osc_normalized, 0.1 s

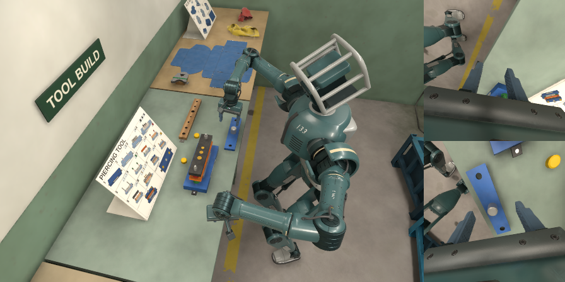R 352 -234 132, 2 -1 -100, 88 -47 2, 76. L 469 296 142, -2 -26 -97, 100 -8 0, 42. Base. Camera 553 790 1122, -7 -67 -74, -99 12 -2

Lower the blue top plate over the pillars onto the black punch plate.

[-0.045, -0.046, -0.097, -0.003, -0.008, 0.051, -0.39, 0.000, 0.000, 0.000, 0.000, 0.000, 0.000, 0.24, 0.000, 0.000, 0.000]
